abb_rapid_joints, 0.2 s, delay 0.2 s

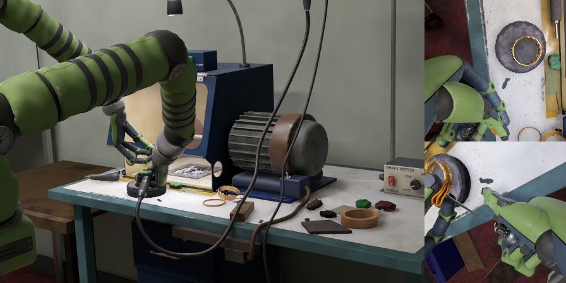R joints 7 70 21 75 3 33 54, 698 74 90, -29 91 -28, 48 -11 -87, 0, tips 73 113 91, 22 34 57, 5 35 55. L joints -19 58 -20 77 13 35 113, 799 55 149, 42 -70 -58, 17 -56 81, 3, tips 15 -29 147, 23 -41 143, 6 -53 143. Torso joints 492. Camera -623 -1242 565, 78 60 -20, 60 -80 -4
T_ROB_R: MoveAbsJ [7.3,70.2,21.2,74.6,2.6,33.3,53.9], vmax, fine, tool0;
T_ROB_R: g_MoveTo 0.0;
T_ROB_R: Set_thumb [72.7,112.6,90.9];
T_ROB_R: Set_index [22.1,33.9,57.0];
T_ROB_R: Set_middle [5.2,35.4,54.8];
T_ROB_L: MoveAbsJ [-18.9,57.9,-19.6,76.7,13.2,35.1,113.0], vmax, fine, tool0;
T_ROB_L: g_MoveTo 2.9;
T_ROB_L: Set_thumb [14.9,-29.2,146.6];
T_ROB_L: Set_index [23.2,-41.5,142.9];
T_ROB_L: Set_middle [5.8,-52.7,143.3];
Set_torso [491.6];

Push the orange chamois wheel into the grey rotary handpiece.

T_ROB_R: MoveAbsJ [7.1,70.1,21.0,74.6,2.6,33.4,54.1], vmax, fine, tool0;
T_ROB_R: Set_thumb [73.4,112.0,91.2];
T_ROB_R: Set_index [22.4,41.6,56.2];
T_ROB_R: Set_middle [5.2,37.1,53.4];
T_ROB_L: MoveAbsJ [-13.8,61.9,-16.8,65.7,17.8,52.8,117.1], vmax, fine, tool0;
T_ROB_L: g_MoveTo 0.3;
T_ROB_L: Set_thumb [15.0,-31.4,146.6];
T_ROB_L: Set_index [22.7,-40.1,142.2];
T_ROB_L: Set_middle [5.8,-51.9,142.8];
